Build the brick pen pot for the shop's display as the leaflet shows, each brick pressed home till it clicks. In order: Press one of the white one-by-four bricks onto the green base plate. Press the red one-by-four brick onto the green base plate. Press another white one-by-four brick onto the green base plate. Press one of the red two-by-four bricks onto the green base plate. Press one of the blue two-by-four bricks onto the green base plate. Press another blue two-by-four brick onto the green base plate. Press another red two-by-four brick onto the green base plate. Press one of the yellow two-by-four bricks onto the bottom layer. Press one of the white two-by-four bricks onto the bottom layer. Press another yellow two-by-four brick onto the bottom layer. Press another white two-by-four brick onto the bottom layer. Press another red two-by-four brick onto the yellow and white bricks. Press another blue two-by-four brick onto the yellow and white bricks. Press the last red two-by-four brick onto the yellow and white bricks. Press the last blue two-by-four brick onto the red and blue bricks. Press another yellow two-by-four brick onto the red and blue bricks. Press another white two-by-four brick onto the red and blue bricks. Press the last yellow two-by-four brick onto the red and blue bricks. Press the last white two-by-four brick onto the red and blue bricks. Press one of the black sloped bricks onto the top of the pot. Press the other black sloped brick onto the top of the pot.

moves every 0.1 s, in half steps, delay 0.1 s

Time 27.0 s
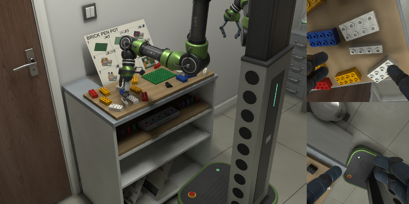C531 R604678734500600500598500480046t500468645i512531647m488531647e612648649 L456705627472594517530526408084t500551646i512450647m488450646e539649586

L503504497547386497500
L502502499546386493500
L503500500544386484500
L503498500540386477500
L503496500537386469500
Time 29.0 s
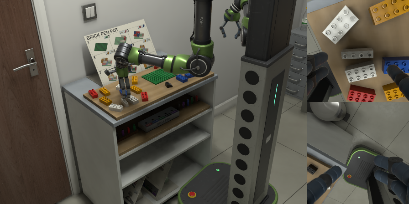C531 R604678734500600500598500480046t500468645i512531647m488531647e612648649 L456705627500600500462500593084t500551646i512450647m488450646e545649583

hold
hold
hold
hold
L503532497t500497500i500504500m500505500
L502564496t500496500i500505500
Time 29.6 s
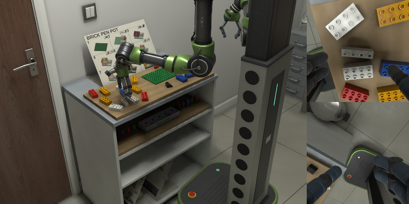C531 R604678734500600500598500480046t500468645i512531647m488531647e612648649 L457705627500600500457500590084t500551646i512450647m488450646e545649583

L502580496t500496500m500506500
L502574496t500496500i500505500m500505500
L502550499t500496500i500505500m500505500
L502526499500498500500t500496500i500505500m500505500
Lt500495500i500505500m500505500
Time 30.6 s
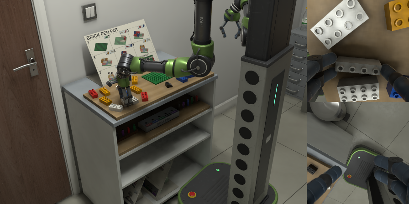C531 R604678734500600500598500480046t500468645i512531647m488531647e612648649 L457718627501600500456501590060t500540646i512463647m488464646e545649583

L502458499t500480496i500514498m500514498
L503472497t500467490i500523494m500522494
Lt500465488i500528492m500525493
Lt500466488i500536490m500520495
L502498499i500542488m500510498
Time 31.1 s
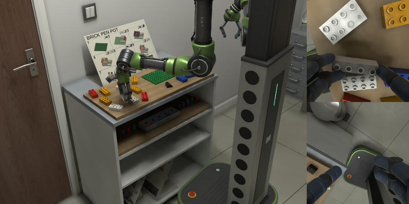C531 R604678734500600500598500480046t500468645i512531647m488531647e612648649 L457712627500600500456501590045t500531643i512458647m488481643e545649583

Lt500471490i500545487m500503501
L503496503500502500500i500546486m500500501
L512484521500510500500
L525470542501518502500i500544487
L544468578500532503500
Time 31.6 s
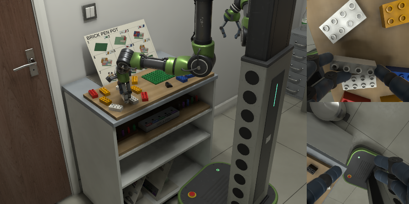C531 R604677734500600500598500480046t500468645i512531647m488531647e612648649 L457711629501600499458501591042t500530643i512457647m488484643e545649583

L560474606500544503500
L572484627501552504500
L575492638503556503500
L578496641503558503500
L578498641501560502500
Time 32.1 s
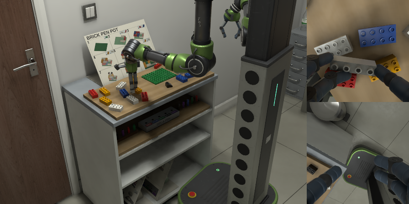C531 R604678734500600500598500480046t500468645i512531647m488531647e612648649 L469707651498600499488500599042t500530643i512457647m488484643e542649584

L579498639501560502500
L581498641501560502500
L579498642503558503500
L579498642501558504500
L579498642501558504500i500545486m500499500
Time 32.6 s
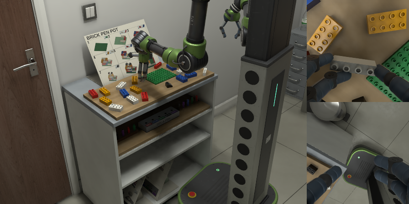C531 R604678734500600500598500480046t500468645i512531647m488531647e612648649 L484707678495600500527501596042t500530643i512457647m488484643e534648595

L579498642500558503500
L579500642500558503500
L578502638500558503500i500543487m500499501
L570508621500552503500
L557512600500542503500
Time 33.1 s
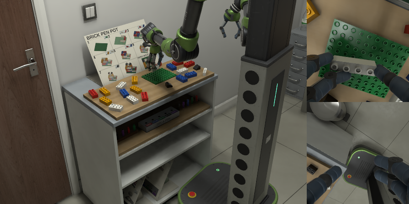C531 R604678734500600500598500480046t500468645i512531647m488531647e612648649 L499708706493600501562503578043t500530643i512457647m488484643e528643616

L538510565500528500500
hold
hold
hold
hold
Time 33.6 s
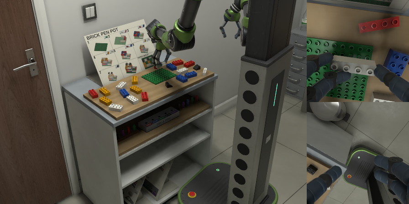C531 R605678734500600500598500480046t500468645i512531647m488531647e612648649 L505709717492600502574504568043t500530643i512457647m488484643e526639624

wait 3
L499498498
hold
hold
L499514498497500500500
L499528498493498498500
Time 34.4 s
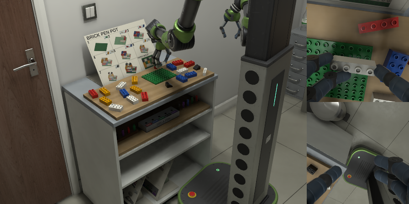C531 R605678734500600500598500480046t500468645i512531647m488531647e612648649 L504709717493600502574504567043t500530643i512457647m488484643e526639625

L499534498t500472491m500498502
L500532497
L500524497
L500518497
L502512496
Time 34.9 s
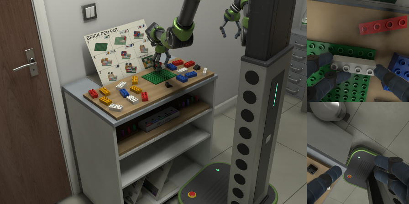C531 R605678734500600500598500480046t500468645i512531647m488531647e612648649 L504715717494600499573505568043t500530644i512457647m488483644e525637628

hold
hold
hold
L500498497
L502494496
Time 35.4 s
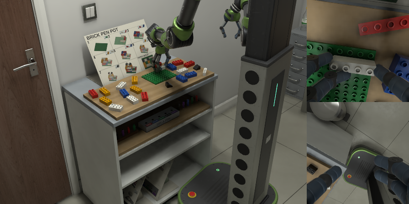C531 R605678734500600500598500480046t500468645i512531647m488531647e612648649 L504716717493600499573505568043t500530644i512456647m488483644e525637628

hold
L502498499
L502502499
L500506497
hold
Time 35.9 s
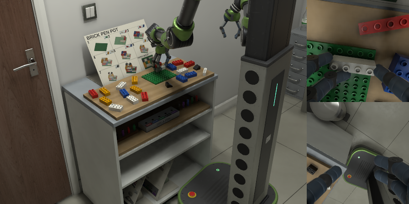C531 R605678734500600500598500480046t500468645i512531647m488531647e612648649 L504716717494600499573505568043t500530644i512456647m488483644e525637628

hold
hold
L500498497
L500494497
hold
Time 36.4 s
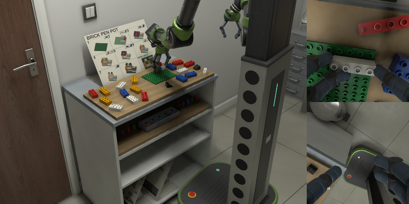C531 R605678734500600500598500480046t500468645i512531647m488531647e612648649 L504716717494600499573505568043t500530644i512456647m488483644e525637628

L502498499
L500502497
L502506496
hold
hold
